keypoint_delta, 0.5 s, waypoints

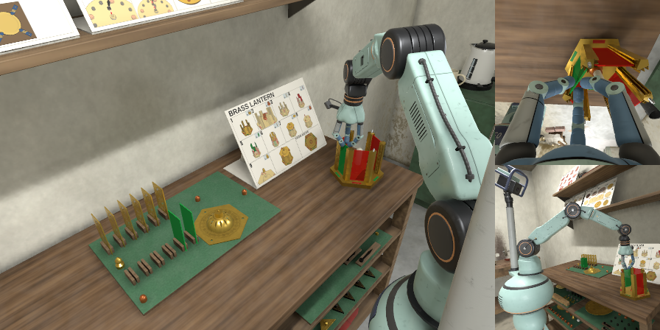R 315 633 1024, -2 100 0, 96 2 27, 10, tips 0 -14 146, 10 8 145, -10 8 146. Base. Camera 1587, -3 57 82, 100 5 0

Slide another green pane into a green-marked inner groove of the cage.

R467462481498500491504500509t500497500i504501501m496501500 B500500500
